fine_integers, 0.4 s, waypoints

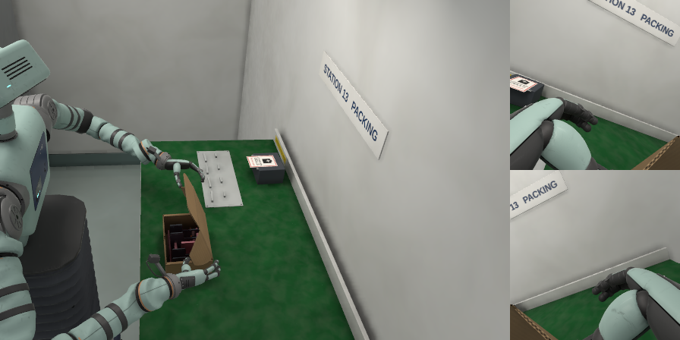R 511 -186 166, 33 89 -32, 94 -33 7, 69, tips 13 -2 105, 18 80 105, 4 80 105. L 508 176 166, 34 -89 -32, -94 -34 -6, 69, tips 13 2 105, 18 -80 105, 3 -80 105. Base. Camera 399 -1019 1123, 21 78 -59, 98 -19 11
51084,-18575,16622,-17147,-12875,-12923,6905,1269,-162,10455,1786,8009,10540,351,7999,10505,50804,17647,16638,17185,-12699,12945,6911,1276,164,10471,1771,-8011,10531,290,-8001,10532,0,0,0

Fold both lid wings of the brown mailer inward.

53413,-19496,17135,-15642,-14173,-11715,6890,1253,-214,10455,1781,8027,10537,362,7994,10487,53059,18660,17108,15696,-14050,11832,6919,1285,235,10470,1766,-8030,10528,309,-7932,10559,-6,5,0
